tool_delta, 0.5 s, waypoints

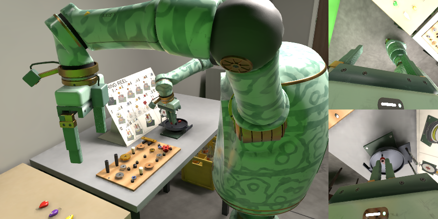R 17 597 1306, 17 97 17, -71 0 71, 12. L -158 270 511, 0 100 0, 17 0 99, 110. Base. Camera 670, -1 38 92, 100 4 0

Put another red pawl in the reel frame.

R503500514500500500490 L500500500
